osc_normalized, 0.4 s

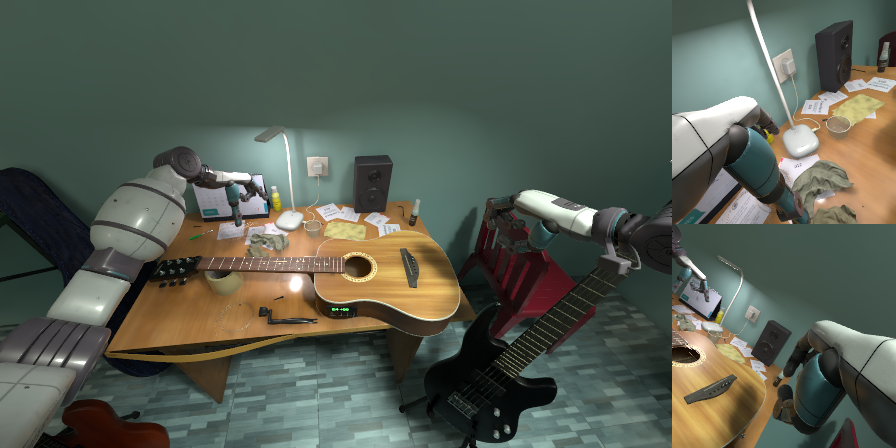R 594 -405 266, 39 19 -90, 87 24 43, 5, tips 24 40 133, 27 76 135, 9 54 93. L 914 206 147, -8 -26 -96, -87 50 -6, 85, tips 21 13 152, 22 -129 153, 8 -55 93. Base. Head -6 40. Camera 225 -9 638, 76 -8 -64, -10 -99 0

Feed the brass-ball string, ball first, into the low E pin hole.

[0.000, 0.000, 0.000, 0.000, 0.000, 0.000, 0.92, 0.000, 0.000, 0.000, 0.000, 0.000, 0.000, 0.000, 0.000, 0.000, 0.092, 0.021, 0.048, 0.082, -0.080, -0.083, -0.27, 0.000, -0.055, 0.013, 0.000, 0.050, 0.012, 0.000, 0.000, 0.000, 0.000, 0.000, 0.000, 0.000, 0.000]
